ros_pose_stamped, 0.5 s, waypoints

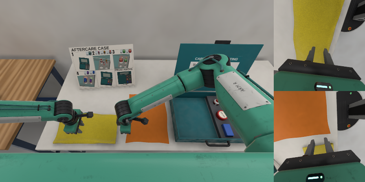R 370 53 95, 1 0 -100, -100 2 -1, 34. L 370 307 96, 1 1 -100, -100 3 0, 30. Base. Head 0 54. Camera 128 2 787, 58 0 -82, 0 -100 0
right_pose: {position: {x: 0.3699, y: 0.0531, z: 0.0952}, orientation: {x: -0.700, y: 0.714, z: -0.002, w: 0.002}}
right_gripper: {position: 0.0336}
left_pose: {position: {x: 0.3700, y: 0.3071, z: 0.0961}, orientation: {x: -0.696, y: 0.718, z: 0.001, w: 0.004}}
left_gripper: {position: 0.0305}
base: {forward: 0.0000, left: 0.0000, turn_left: 0.000}
head: {pan: -0.002, tilt: 0.951}

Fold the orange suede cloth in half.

right_pose: {position: {x: 0.4276, y: -0.0529, z: 0.0879}, orientation: {x: -0.701, y: 0.713, z: -0.003, w: 0.000}}
right_gripper: {position: 0.0366}
left_pose: {position: {x: 0.4184, y: 0.1920, z: 0.0908}, orientation: {x: -0.699, y: 0.715, z: 0.000, w: 0.002}}
left_gripper: {position: 0.0335}
base: {forward: -0.0001, left: 0.0000, turn_left: 0.000}
